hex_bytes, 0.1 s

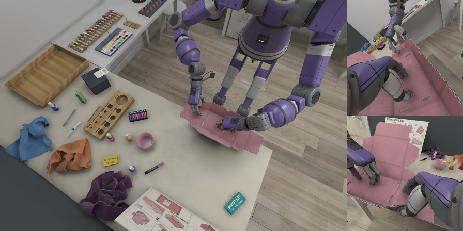R 136 892 526, 38 90 -22, -51 0 -86, 43, tips 14 17 124, 23 75 125, 6 75 125, -10 40 66. L 264 904 413, 0 100 0, 90 0 -44, 43, tips 15 -19 123, 24 -76 125, 6 -78 124, -10 -41 63. Base. Camera 1700, -2 88 48, 100 2 0

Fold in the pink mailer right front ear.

8668508338008008008E58008008008008008008008008008008008008008008008008008007BF800800800800800800800800800800800800800800800
